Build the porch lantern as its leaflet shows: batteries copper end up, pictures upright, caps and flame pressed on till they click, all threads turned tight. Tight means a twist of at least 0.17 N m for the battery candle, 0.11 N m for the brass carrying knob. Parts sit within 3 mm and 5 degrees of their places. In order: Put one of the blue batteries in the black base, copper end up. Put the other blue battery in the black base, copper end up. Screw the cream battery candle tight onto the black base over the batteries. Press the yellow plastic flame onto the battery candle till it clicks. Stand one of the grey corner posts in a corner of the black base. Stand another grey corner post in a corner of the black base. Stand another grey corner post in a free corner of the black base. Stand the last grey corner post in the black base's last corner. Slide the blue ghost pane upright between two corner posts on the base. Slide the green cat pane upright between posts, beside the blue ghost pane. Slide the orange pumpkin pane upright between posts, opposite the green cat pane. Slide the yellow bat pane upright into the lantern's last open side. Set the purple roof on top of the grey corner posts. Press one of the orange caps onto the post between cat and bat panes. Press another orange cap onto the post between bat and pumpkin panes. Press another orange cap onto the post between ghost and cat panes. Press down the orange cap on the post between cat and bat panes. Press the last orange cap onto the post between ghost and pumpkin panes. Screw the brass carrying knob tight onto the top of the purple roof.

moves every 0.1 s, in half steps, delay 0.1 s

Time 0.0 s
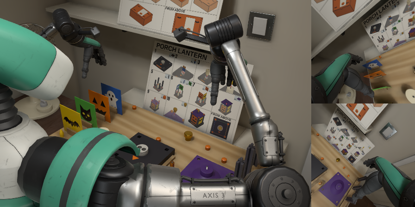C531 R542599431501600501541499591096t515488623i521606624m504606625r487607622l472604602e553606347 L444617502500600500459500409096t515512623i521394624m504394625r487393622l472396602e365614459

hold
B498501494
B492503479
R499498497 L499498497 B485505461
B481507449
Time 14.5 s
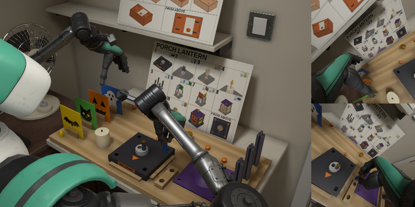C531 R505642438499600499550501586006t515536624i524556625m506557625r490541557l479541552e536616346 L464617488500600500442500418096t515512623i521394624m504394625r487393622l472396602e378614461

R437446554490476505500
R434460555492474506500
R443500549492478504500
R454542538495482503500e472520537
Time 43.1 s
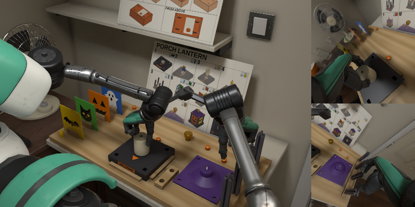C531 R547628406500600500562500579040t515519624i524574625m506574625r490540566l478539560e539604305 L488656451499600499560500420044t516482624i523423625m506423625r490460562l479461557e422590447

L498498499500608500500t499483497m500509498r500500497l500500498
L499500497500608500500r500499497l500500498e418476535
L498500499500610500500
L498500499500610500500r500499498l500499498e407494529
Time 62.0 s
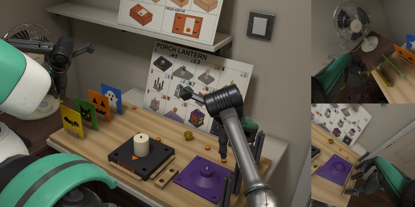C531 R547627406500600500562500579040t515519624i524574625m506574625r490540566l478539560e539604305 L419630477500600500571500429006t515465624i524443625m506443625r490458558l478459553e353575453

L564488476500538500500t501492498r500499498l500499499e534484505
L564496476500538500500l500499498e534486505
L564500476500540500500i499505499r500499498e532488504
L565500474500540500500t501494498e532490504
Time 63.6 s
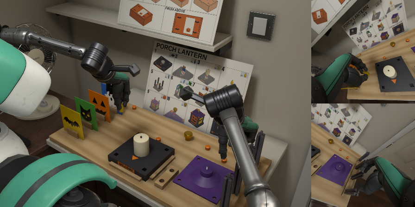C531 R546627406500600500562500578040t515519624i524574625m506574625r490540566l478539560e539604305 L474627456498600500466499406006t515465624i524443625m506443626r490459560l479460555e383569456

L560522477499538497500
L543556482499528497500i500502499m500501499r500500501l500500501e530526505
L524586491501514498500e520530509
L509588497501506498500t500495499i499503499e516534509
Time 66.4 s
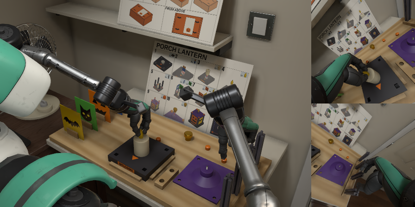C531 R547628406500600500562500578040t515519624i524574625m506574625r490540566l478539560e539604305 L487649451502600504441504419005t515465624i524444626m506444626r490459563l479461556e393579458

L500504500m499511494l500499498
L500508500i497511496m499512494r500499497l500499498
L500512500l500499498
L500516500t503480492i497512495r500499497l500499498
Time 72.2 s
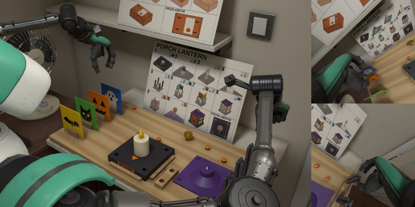C531 R579636440501600502558498581033t515523624i524570625m506571625r490540566l478539560e539610341 L453614498499600500441500420039t515481624i524426625m507426625r490459566l479461559e357578456

R500558500t500503500i500496500m500496500
R500546500t500503500i500496500m500496500
R498524499t500503500i500495500m500496500
R498508499t500503500i500496500m500496500
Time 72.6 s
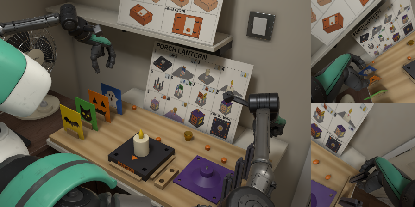C531 R579648440500600503558498582025t515526624i524566625m506566625r490540566l478539560e539614339 L453614498499600500441500420039t515481624i524426625m507426625r490459566l479461559e357578456

Rt500504500i500495500m500496500
Rt500504500i500495500m500496500
Rt500499500i499500500m500496500
Rt500502500i499499500m501500500
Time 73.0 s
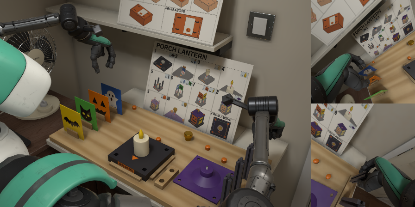C531 R578649440501600503558497581018t515529624i524561626m506562625r490540566l478539560e539615339 L453614498499600500441500420039t515481624i524426625m507426625r490459566l479461559e357578456

Rt500507498i499497499m500499499r500500499l500501499
R500496500t501512497i499494498m500497498r500500497l501500497
R498476499t501512497m499495498l501501497
R491454503i499493498r500500497
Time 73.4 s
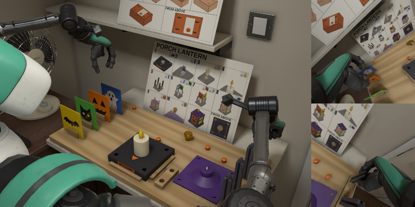C531 R578649440500600503558497581017t515529624i524561626m507562625r490540565l478539559e539615339 L453614498499600500441500420039t515481624i524426625m507426625r490459566l479461559e357578456

R455456515r500500497l501500497
R416472528l500500498
R397488535r500500497l500500498
R392494537r500501497l500500498
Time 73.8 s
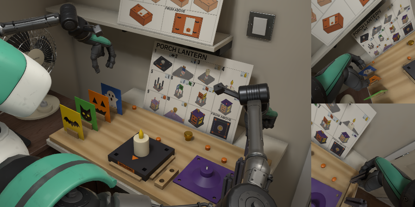C531 R572642442501600503558497581016t515530624i524560626m506561625r490540561l479540555e539613340 L453613498499600500441500420039t515481624i524426625m507426625r490459566l479461559e357578456

R392496537
R392494537r500501498l500501498 L501498498
R394496536
R394496536
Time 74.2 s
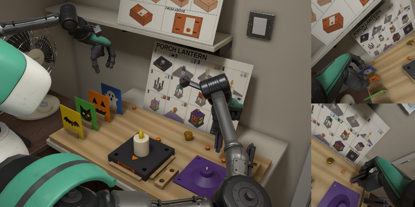C531 R547640451501600503558497581016t515530624i524560626m506561625r490541558l479540553e537614346 L453614498499600500441500419039t515481624i524426625m507426625r490459566l479461559e357578456

R392496537r500501499l500501499
R392496537
R392496537e467506563
R394494536r499501499
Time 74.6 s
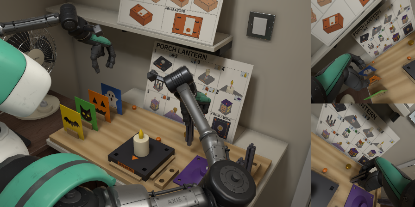C531 R527640457501600503558497581016t515530624i524560626m506561625r490542557l478541552e533614357 L453613498499600500441500420039t515481624i524426625m507426625r490459566l479461559e357577456

R394494536
R394494536
R392498535
R397498535
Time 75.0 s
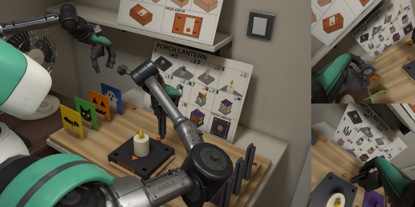C531 R501639466500600503558498581016t515530624i524560626m506561625r490543556l478542551e524614371 L453613498499600500441500420039t515481624i524426625m507426625r490459566l479461559e357578456

R420508527e459482544
R451518516e475486526
R479512506
R494506500500500500500
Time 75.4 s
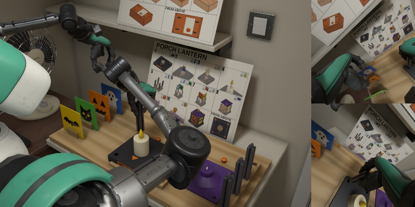C531 R484641472501600502558498581016t515530624i524560626m506561625r490543556l478542551e516611380 L453613498499600500441500420039t515481624i524426625m507426625r490459566l479461559e357577456

hold
hold
R501500503499500502500
hold
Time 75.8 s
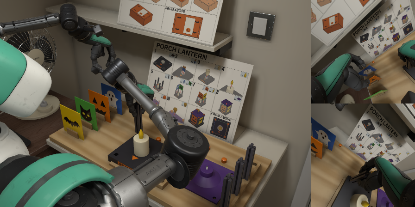C531 R483641472501600502558498581016t515530624i524560626m506561625r490543556l478542551e515611381 L453613498499600500441500420039t515481624i524426625m507426625r490459566l479461559e357578456

R501502503499500502500
R502504501
R500506500
R501508498
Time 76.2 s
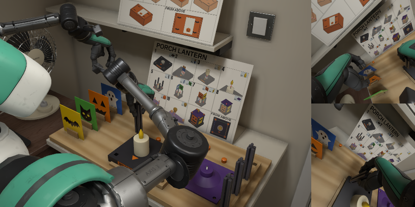C531 R484642473499600502558499581016t515530624i524560626m506561625r490543556l478542551e515611381 L453613498499600500441500420039t515481624i524426625m507426625r490459566l479461559e357578456

R501510498
R500512500
R500514500
R500512500
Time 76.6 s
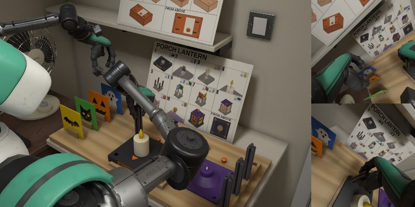C531 R484644473499600502558499581016t515530624i524560626m506561625r490543556l478542551e515612380 L453613498499600500441500420039t515481624i524426625m507426625r490459566l479461559e357578456

R500510500
R498506499
R498504499
hold
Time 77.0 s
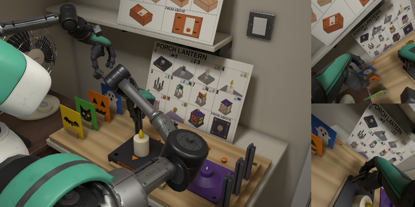C531 R484647473499600502558499581016t515530624i524560626m506561625r490543556l478542551e515613380 L453613498499600500441500420039t515481624i524426625m507426625r490459566l479461559e357578456

R501500498
hold
Rt501508498i499495498m500497499 L500498500
Rt500503500i500498500m500499500 L500488500
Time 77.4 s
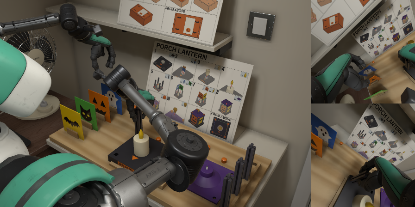C531 R484647473499600502558499581016t515530624i524560626m506561625r490543556l478542551e515613380 L453613498499600500441500420039t515481624i524426625m507426625r490459566l479461559e357578456

R500498500t500499500i500501500m500501500 L498480499
Rt500499500i500501500m500501500 L499494497
Rt500498500i500502500m500502500 L501514498
Rt500498500i500503500m500503500 L500516500
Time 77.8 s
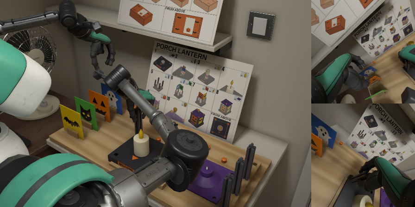C531 R484647473499600502558499581019t515528625i524562626m506562625r490543556l478542551e515613380 L453611497499600500441500420039t515481624i524426625m507426625r490459566l479461559e357577455

Rt500495500i500507500m500506500r500499501l500499501
Rt500491500i500511500m500511500r501497503l500499504
Rt500493500r500498506l500499503
Rr500499504l501498503
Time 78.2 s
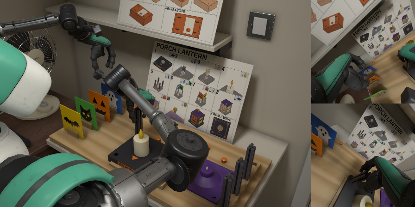C531 R484647473499600502558499581031t515523625i524569626m506569625r490541557l478541553e515613380 L453614498499600500441500420039t515481624i524426625m507426625r490459566l479461559e357578456

Rr500500503l501498503
Rr500500502l501499503
Rr500500502
Rr500500502l501500502
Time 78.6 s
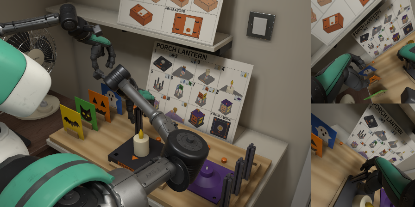C531 R484647473499600502558499581040t515519625i524574626m506574625r490540563l479539557e515613380 L453614498499600500441500420039t515481624i524426625m507426625r490459566l479461559e357578456

Rr500500502
Rr500500502
Rl500501501
Rr500500501
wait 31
R500498500
R500494500
R500474500
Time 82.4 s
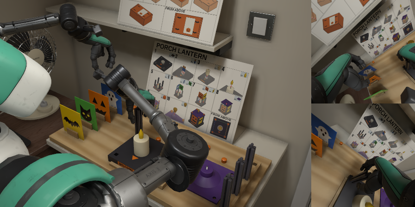C531 R484647473499600502558499581040t515519625i524574626m506574625r490540566l479539560e515613380 L453613498499600500441500420039t515481624i524426625m507426625r490459566l479461559e357578456

R498448499
R498418499
R506406495e498460508
R534426479e519474487
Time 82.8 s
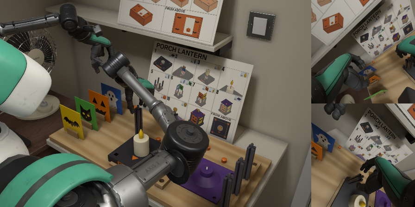C531 R484637473499600502558499581040t515519625i524574626m506574625r490540566l479539560e515608381 L453614498499600500441500420039t515481624i524426625m507426625r490459566l479461559e357578456

R567458460e544492461
R590484449
R597496445
R595504444
